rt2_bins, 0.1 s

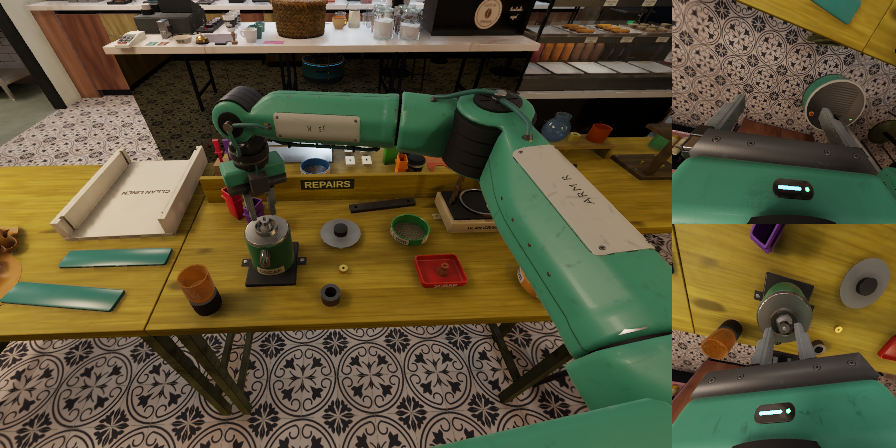R 615 63 170, -1 1 -100, 30 -96 -1, 31. L 379 571 274, 0 0 -100, 0 -100 0, 110. Base. Head -10 44. Camera 135 -11 578, 71 -13 -70, -17 -99 0

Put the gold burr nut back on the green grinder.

0 126 122 131 128 128 130 184 128 128 128 128 128 128 0 128 128 128 128 128
